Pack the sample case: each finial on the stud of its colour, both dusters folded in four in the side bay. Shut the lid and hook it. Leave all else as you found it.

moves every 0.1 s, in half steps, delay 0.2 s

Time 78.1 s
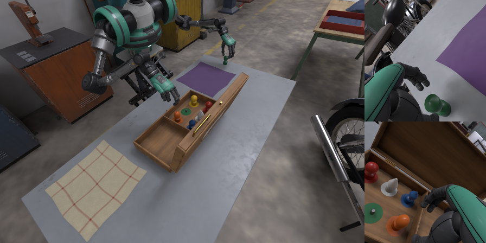C549 R474633403507600494577491436051t515514624i524580625m506580625r490540566l479539560e377625432 L571655542505600493446509584051t515486625i524420625m506420626r490459566l478461559e498624624

R429500443501512502500 L500526500t500495500i500505500m500506500
R434500447500512503500 L500512500t500495500i500505500
R442500454498514501500 L500502500t500495500i500505500m500506500
R452502461500514500500 Lt500496500i500505500m500506500
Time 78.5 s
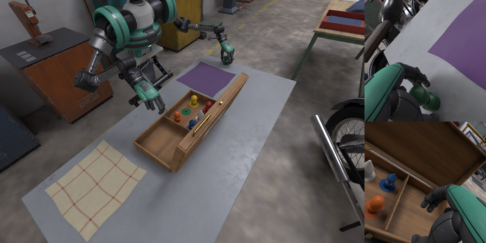C549 R459632391507600494571491430051t515514624i524580625m506580625r490540566l479539560e366623436 L570666542505600492446509584046t515484625i524423625m506423626r490459566l478461559e495627623

R472500476 Lt500496500i500505500m500506500
Lt500495500i500505500m500506500
Lt500499500i500505500m500506500
R501500502 Lt500501500i500505500m500506500
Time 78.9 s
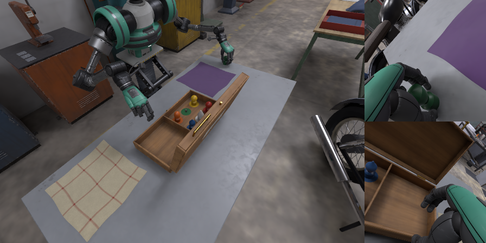C549 R450633382506600494565491424051t515514624i524580625m506580625r490540566l479539560e363624439 L570666542505600493446509584034t515479625i524429625m506431626r490459566l478461559e495627623

Lt500501500i500505500m500506500
Li500505500m500501499
Li500506500
Lt500496499i500501499m500503499
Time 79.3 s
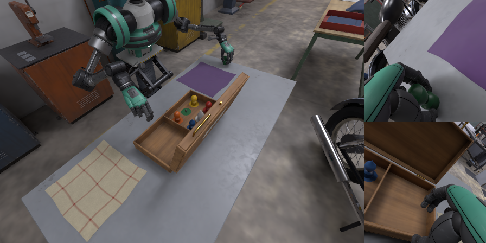C549 R450633382506600494565491424051t515514624i524580625m506580625r490540566l479539560e363624439 L570666542505600492446509584028t515479625i524435626m506437626r490459566l478461559e495627623

Lt500489498i499503499m500506499r500500499l501500499
Lt501482496i499506497m500508497r500500497l501500497
Lt502479495i498509497m500509496
Lt501486497i499506498m500507497r500500497l501500497
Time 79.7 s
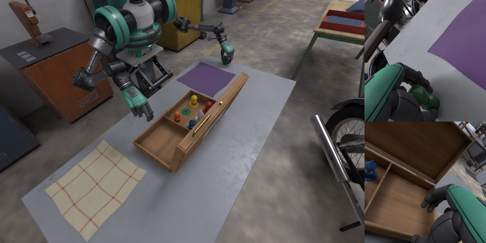C549 R450633382506600494565491424051t515514624i524580625m506580625r490540566l479539560e363624439 L570666542505600493446509584026t515479625i524437625m506439625r490459566l479461559e495627623

Lr500500497
Ll500500498
Lr500500497l500500498
hold
Lr500499497l500499498
hold
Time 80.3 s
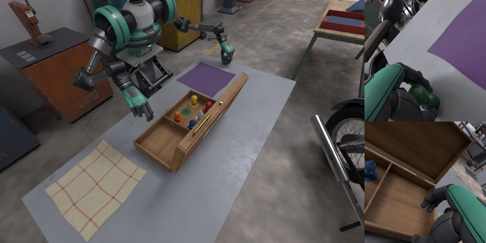C549 R450633382506600494565491424051t515514624i524580625m506580625r490540566l479539560e363624439 L570666542505600493446509584024t515477624i524437625m507439625r490460560l479460554e495627623

hold
L498476497r499499498l500499499
L491454492500504500500
R500498500 L477440473500506500500t501485497l500499499
L458444454500508500500t501484496i499507498m499508497r500499499
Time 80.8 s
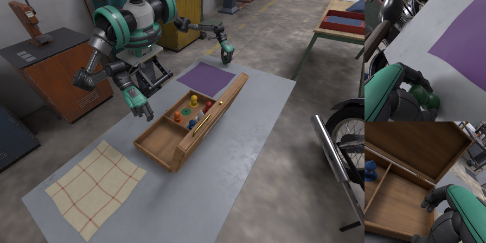C549 R450633382506600494565491424051t515514624i524580625m506580625r490540566l479539560e363624439 L570663542505600493446509584024t515478624i524437625m507439625r490458557l478459552e495627623

R500500500 L443452435500508500500t502482496i499508498m499509496
L435462424500508500500t502481496
L431470417500508500500
L431474417498510501500
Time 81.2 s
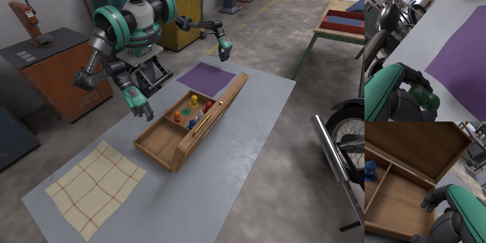C549 R450633383506600494565491424051t515514624i524580625m506580625r490540566l479539560e363624439 L561653531505600493451509587024t515477624i524437625m506439625r490457556l478458551e499625622

L432478414498510501500
L433480413500508500500
L435484411500508500500
L436484410498508501500
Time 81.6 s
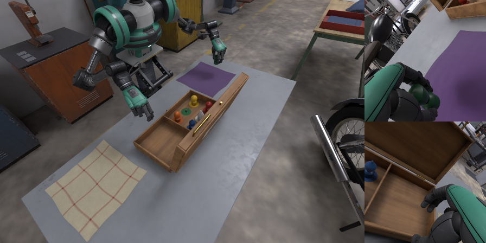C549 R450633383506600494565491424051t515514624i524580625m506580625r490540566l479539560e363624439 L547648513504600493456508590024t516477625i524437626m506439625r490457556l478458551e504627615

L438486409498508501500
L440488408498508501500
L440490408500510500500
L438490406500510500500
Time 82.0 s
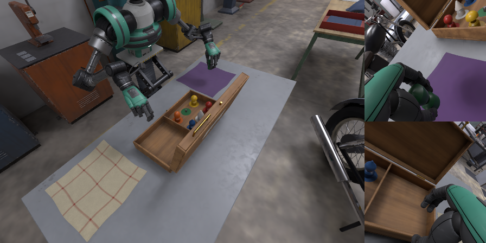C549 R450633383506600494565491424051t515514624i524580625m506580625r490540566l479539560e363624439 L534646494504600492461508592024t516477625i524437626m506439625r490457556l478458551e509633599

L441492406500508500500
L443492405498508501500
L444494404497508500500
L446494406497508500500
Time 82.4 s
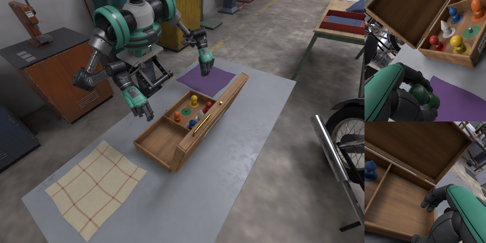C549 R450633382506600494565491424051t515514624i524580625m506580625r490540566l479539560e363624439 L522644475503600493467508594024t516477625i524437626m506439625r490457556l478458551e511637579

L447496404499508498500t500482495i498509497
L449498403500508500500e492480413
L449500400498508501500e509460420
L453500402498508501500e510454424
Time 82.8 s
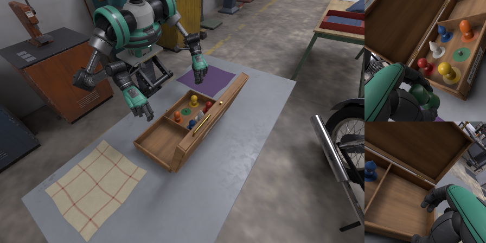C549 R450633382506600494565491424051t515514624i524580625m506580625r490540566l479539560e363624439 L511644454503600492473508596024t516477625i524437625m506439625r490457556l478458551e509636560

L456504403497508500500e493460422
L458508402498508501500
L460514408498510501500e474464427
L465522418498510501500e490454440
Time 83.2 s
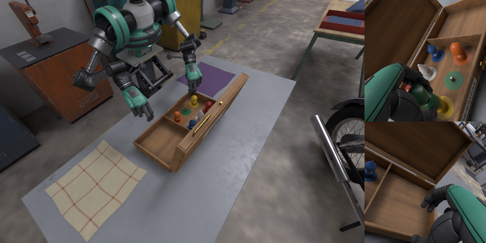C549 R450633382506600494565491424051t515514624i524580625m506580625r490540566l479539560e363624439 L501645434502600492479508597024t515477625i524437625m506439625r490457556l478458551e509628542

L480534445497508500500e501462464
L493544470e506476485
L499548488497502502500e510488500
L502542499e511494504
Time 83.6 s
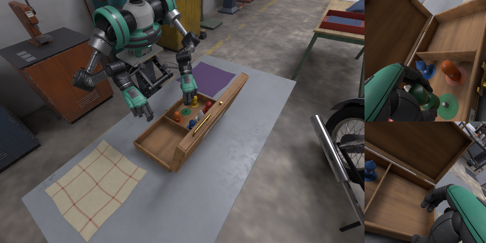C549 R450633382506600494565491424051t515514624i524580625m506580625r490540566l479539560e363624439 L495651419502600492485508599024t515477625i524437625m506439625r490457556l478458551e506619529

L501524502e506498505
L501506502e504498502
hold
L501498502
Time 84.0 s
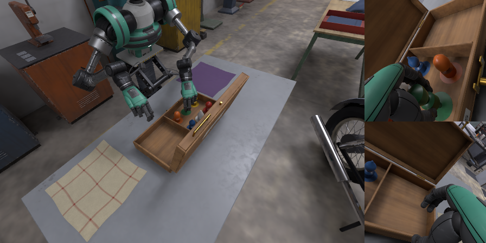C549 R450633382506600494565491424051t515514624i524580625m506580625r490540566l479539560e363624439 L495658418501600491486509599024t515477625i524437625m506439625r490457556l478458551e508618530

hold
L497502500
L494506499e502496499
L493508500e504494499
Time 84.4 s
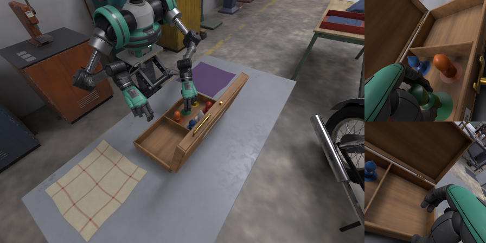C549 R450633382506600494565491424051t515514624i524580625m506580625r490540566l479539560e363624439 L495658418501600491486509599024t515477625i524437625m506439625r490457556l478458551e508618530

L498504501e506490498
L503504500e506490498
L503504500e506490498
L500508500e506492498
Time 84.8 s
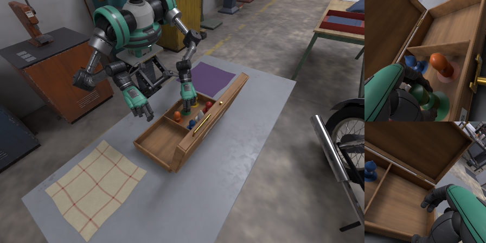C549 R450633382506600494565491424051t515514624i524580625m506580625r490540566l479539560e363624439 L494660418501600491486509599024t515477625i524437625m506439625r490457556l478458551e508617529

L500510500e506492498
L502510499e506490498
L502508499e506490498
L500508500e505490496
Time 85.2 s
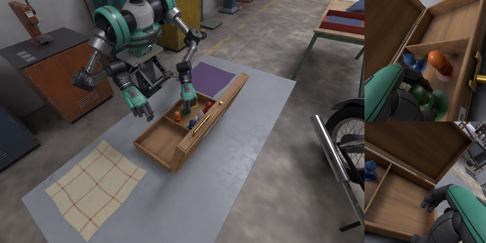C549 R450633382506600494565491424051t515514624i524580625m506580625r490540566l479539560e363624439 L494662418501600491486509599024t515477625i524438625m506440625r490457556l478458551e510615529

L500508500e503490498
L502506499e503490498
hold
hold
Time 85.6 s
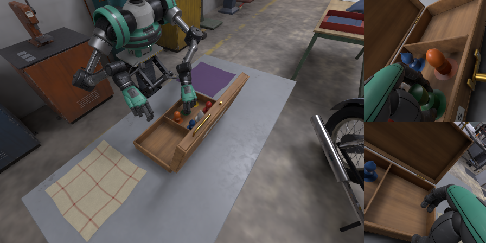C549 R450632382506600494565491424051t515514624i524580625m506580625r490540566l479539560e363624439 L494664418501600491486509599024t515478624i524438625m506440625r490457556l478458551e511613529

L500498500
hold
hold
hold
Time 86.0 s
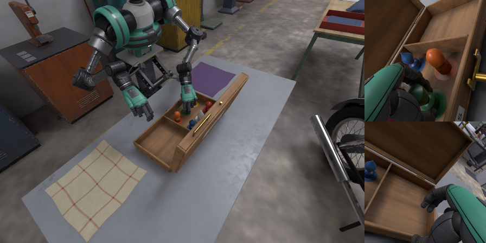C549 R450633382506600494565491424051t515514624i524580625m506580625r490540566l479539560e363624439 L494664418501600491486509599024t515478624i524438625m506440625r490457556l478458551e511612529

hold
R500498500
L503500500t500489498i499504499m500505498
Lt500499500i500501500m500501500
Lt500501500i500499500m500499500
Lt500501500i500498500m500498500
Lt500501500i500498500m500498500
Lt500502500i500497500m500497500
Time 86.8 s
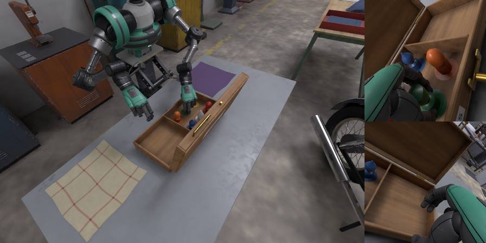C549 R450632382506600494565491424051t515514624i524580625m506580625r490540566l479539560e363624439 L494664418501600491486509599026t516479625i524437625m506439625r490457556l478458551e511612529

Lt500507500i500490500m500488500r500502502l500501501
Li500490500m500488500r500502506l500500503
Lt500503500r500500505l500501504
Lm500496500r500500503l501503504
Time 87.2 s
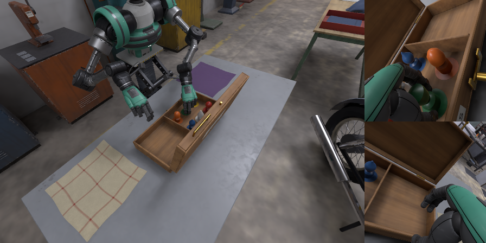C549 R450632382506600494565491424051t515514624i524580625m506580625r490540566l479539560e363624439 L495664418501600491485509599034t515482625i524432625m506434625r490458556l478458551e511612529

Lr500500502l501502505
Lr500500502
L500490500t499504499i500495500m500496500r500500502
L500470500r500500502l500500501
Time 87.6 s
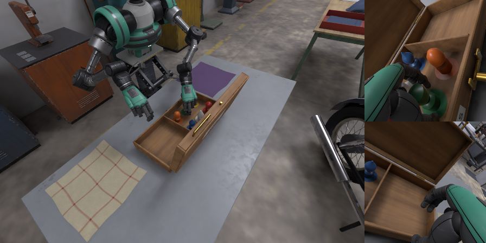C549 R450632382506600494565491424051t515514624i524580625m506580625r490540566l479539560e363624439 L495664418501600491486509599046t515485625i524425625m506424625r490459562l478461557e511612529

L500448500t500502500r500500502
L498428501500498500500t500498500
L505422514500492500500r500501501
L522428541503488500500t500498500r500501501
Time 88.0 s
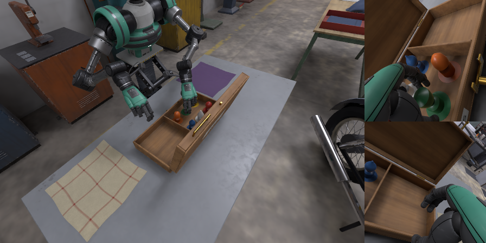C549 R450632382506600494565491424051t515514624i524580625m506580625r490540566l479539560e363624439 L495658418501600491486509599053t515489624i524420625m506421625r490459564l478461559e512610529

R509500516t500504500i500495500m500496500 L539446568503484500500t500495500i500505500m500504500e549484551
R530504545501498502500t500505500i500498500m500498500l500500499 L550464588504482502500i499502500m500502500e555492569
R547506572501496502500t500502500 L554480597502482503500t500499500e552500581
R559508588501494502500t500502500i500499500m500499500 L555490599502484503500t500499500i500502500m500501500e545504586
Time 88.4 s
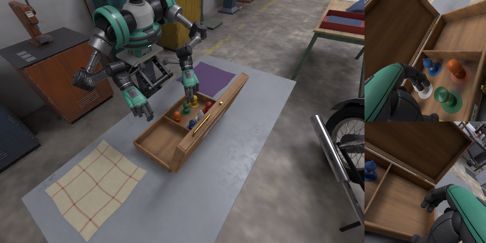C549 R450633383506600494565492424049t515515624i524579625m506579625r490540566l479539560e363624439 L498644425502600492478508597049t515485624i524421625m506421625r490460566l478461559e519606534

R564508594t500507499i500495500m500496499r500500498l501500499 L555494599503484500500t501493499i500505499m500504499r500500499l501500499e538502589
R564510597503496500500t500501500i500499500m500499500r500500501l501500500 L555498599504482502500t500499500i500501500m500501500r500500501l501500501e532500591
R564510597503494500500t500505500i500497500m500497500r500500499 L555500599504482502500t500494500i500503500m500503500r500500499l501500500e526498593
R564510597504494502500t500497501i500501500m500501501r500500501 L555502599504482502500t500502501i500499501m500499501r500500501l500500501e520496595
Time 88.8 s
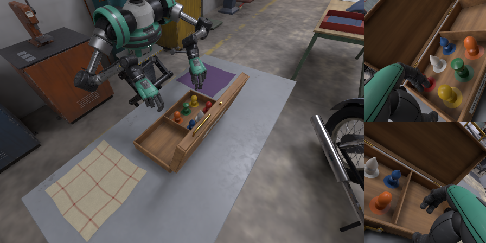C549 R461635400505600494567493426041t515520624i524576625m506576625r490540566l479539559e367624437 L510641445502600493466507594042t515482624i524425625m506424625r490460566l479461559e529606552

R564510597 L554504600504484502500i500499500e514494597
R564510597503496500500m500501500 L555504602504484502500t500503500m500499500e510490598
R564510600503494500500 L556504600504482502500e504484600
R562508598501494502500 L555504599503482500500
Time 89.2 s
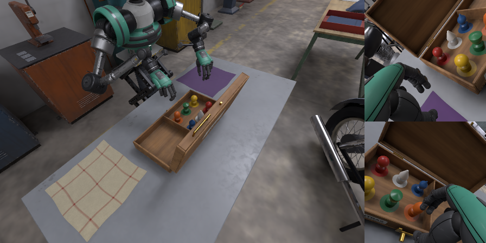C549 R474637420504600496569495428040t515520625i524575625m506575625r490540566l479539559e379628434 L521641466502600495454505589040t515480625i524425626m506425626r490460566l479461560e533606572

R564508597501494502500 L554502597503484500500
R564512597 L554506600504484502500
R562510598504496502500 L555504599503482500500
R562510598504494502500 L555506599503482500500
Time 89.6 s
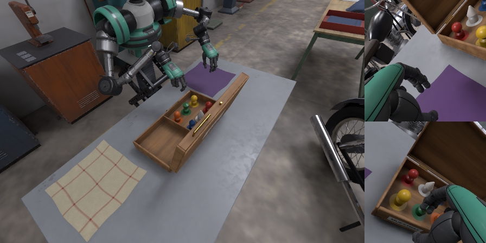C549 R487639440503600497571496430041t515519625i524575625m506575625r490540566l479539559e397634437 L532642486502600497444504583042t515481624i524424625m506425625r490460566l479461560e532602593

R561510597 L556506596501482502500
R560510592501496502500 L553506593501482502500
R555508586501496502500e570500539 L548506586504484502500
R547508575503494500500e559494531 L541504574504484502500
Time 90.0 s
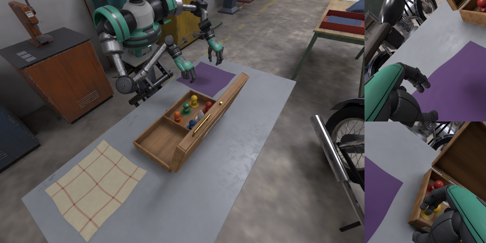C549 R500642461501600499573498432042t515519625i524575625m506575625r490540566l479539559e416638446 L543643507501600498434502575042t515481624i524424625m506425625r490460566l479461560e526595612

R536506553503496500500e542490516 L531502554503486500500
R517504525 L513502527
L502500506500498500500
L499500498
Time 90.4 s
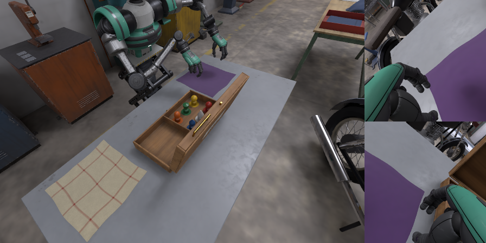C549 R510644476500600500575500434042t515519625i524575625m506575625r490540566l479539559e429637452 L552644523500600500425500567042t515481624i524424625m506425625r490460566l479461560e519588623

R499498498
hold
R500502500 L500502500
R498530497 L495528504
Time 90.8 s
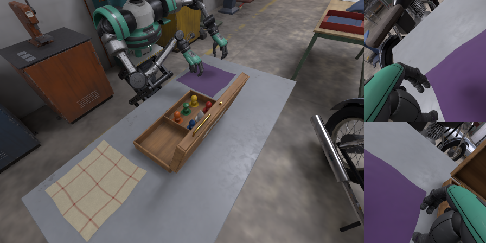C549 R511644477500600500575500434042t515519625i524575625m506575625r490540566l479539559e429637452 L552644523500600500425500566042t515481624i524424625m506425625r490460566l479461560e519587624

R495560494500498500500 L490560507500498500500
R494576492 L489576508
R495572494500498500500 L490574507500498500500
R496564495 L495564506
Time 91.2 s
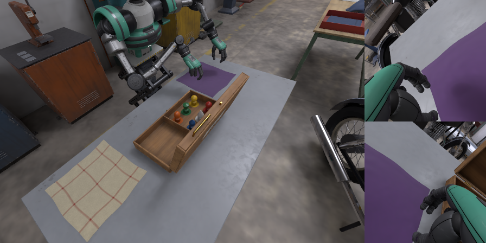C549 R510651476500600500576500435042t515519625i524575625m506575625r490540566l479539559e426639452 L551652524500600500424500565042t515481624i524424625m506425625r490460566l479461560e518588624

R498556497500498500500 L495554504
R500538500 L498538501
R498522501 L500522500
R498512501 L500512500
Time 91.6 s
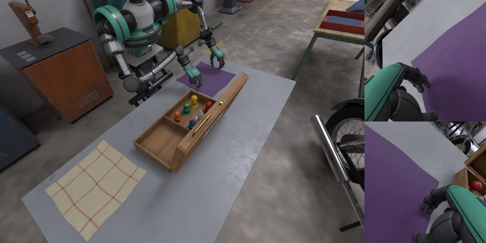C549 R510665475500600500577501436042t515519625i524575625m506575625r490540566l479539559e419641452 L550665525500600500424500565042t515481624i524424625m506425625r490460566l479461560e519592623

R500512500 L500510500
R500514500 L498512501
hold
hold
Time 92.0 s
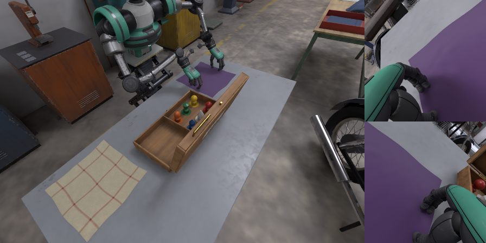C549 R510666475500600500577500436042t515519625i524575625m506575625r490540566l479539559e418642453 L550667525501600500424501565042t515481624i524424625m506425625r490460566l479461560e519593622

R500512500t500503500i500498500m500499501 L503512500t500499501i500502500m500502500
Rt500506500i500495500m500496501 L501512502501498502500t500496500i500505500m500505500
L501512502
R500512500501500502500i500495500m500495500 L503510500501500502500t501496500i500505500m500504500
